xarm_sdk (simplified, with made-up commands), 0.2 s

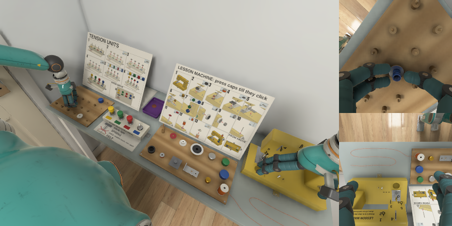R 355 -466 245, 0 0 -100, 0 100 0, 126, tips 0 -75 146, 12 74 147, -12 74 147. L 413 461 15, 0 0 -100, 80 60 0, 20, tips 0 21 130, 12 -15 131, -12 -15 131. Base. Camera 78 -225 656, 61 25 -75, 44 -90 6
right.set_servo_cartesian([355.4, -466.5, 244.9, -180.0, 0.0, 180.0])
right.set_gripper_position(850)
right.move_thumb(0.0, -74.9, 145.6)
right.move_index(11.5, 73.6, 146.7)
right.move_middle(-11.5, 73.6, 146.7)
left.set_servo_cartesian([413.1, 461.0, 14.7, -179.8, 0.0, 126.9])
left.set_gripper_position(132)
left.move_thumb(0.0, 21.4, 130.1)
left.move_index(11.5, -15.5, 130.6)
left.move_middle(-11.5, -15.3, 130.7)
base.move(0.0, 0.0, 0.0)

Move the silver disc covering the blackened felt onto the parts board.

right.set_servo_cartesian([355.3, -466.5, 244.9, -180.0, 0.0, 179.9])
left.set_servo_cartesian([413.3, 456.9, 31.9, -179.8, 0.0, 126.9])
left.set_gripper_position(230)
left.move_thumb(0.0, 26.4, 130.0)
left.move_index(11.5, -24.7, 130.6)
left.move_middle(-11.5, -25.3, 130.6)
